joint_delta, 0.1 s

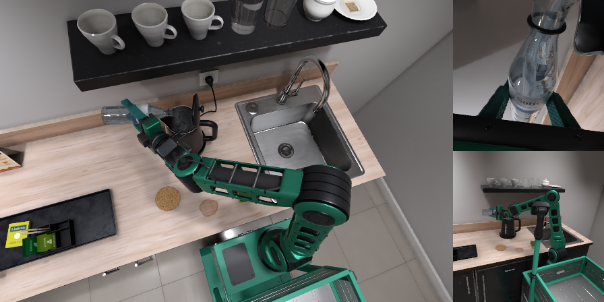R joints -5 13 46 115 28 -23 105, 858 364 256, 88 44 -20, -24 4 -97, 60. Camera 376 246 970, 32 -20 -92, -31 -95 10

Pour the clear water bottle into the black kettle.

R502498500500497498505494
